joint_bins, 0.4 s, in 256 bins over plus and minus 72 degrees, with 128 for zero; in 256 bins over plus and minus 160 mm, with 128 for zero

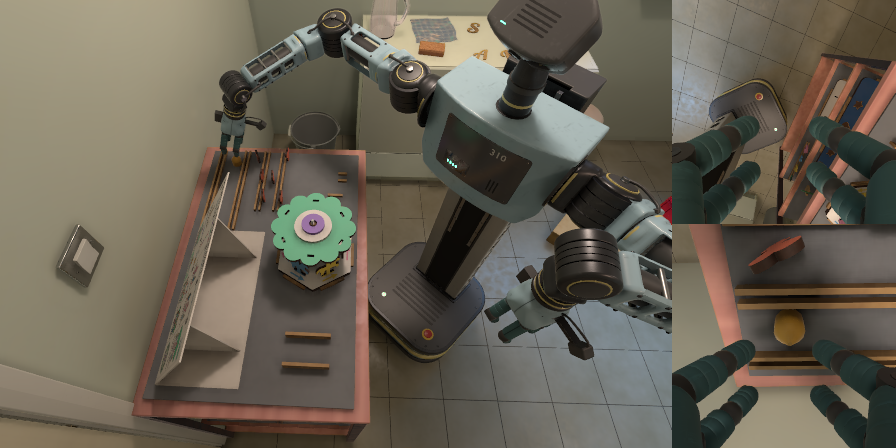R joints 76 101 -89 90 -98 65 129, 376 -638 86, 19 -20 -96, 72 69 0, 38, tips 19 -27 131, 19 27 131, -19 27 131, -19 -27 131. L joints 115 67 -85 121 -66 109 34, 359 249 307, 0 0 -100, 91 -41 0, 33, tips 19 25 131, 19 -25 131, -19 -25 131, -19 25 131. Torso joints 731. Base. Camera 717 186 936, -37 -39 -84, -72 69 0

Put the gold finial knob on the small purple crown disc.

126 121 125 118 129 122 127 86 128 128 128 128 128 128 128 128 128 128 128 128 128 128 128 128 128 128 128 76 128 128 128 128 128 128 128 128 128 128 128 128 128 128 128 128
